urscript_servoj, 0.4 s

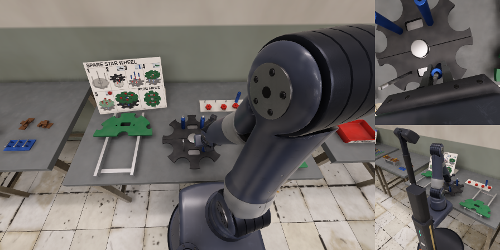R joints -13 17 134 -20 11 30, 343 52 113, 33 1 -94, 3 -100 0, 21. Torso joints 539. Base. Head -3 54. Camera 13 150 734, 58 -3 -81, -5 -100 0
servoj([-0.2305, 0.2892, 2.3401, -0.3470, 0.1875, 0.5284])
rq_move(205)
set_torso([0.539])
set_base([0.000, 0.000, 0.0000])
set_head([-0.0517, 0.9508])

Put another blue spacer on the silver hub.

servoj([-0.2330, 0.2888, 2.3416, -0.3584, 0.1856, 0.5433])
rq_move(255)
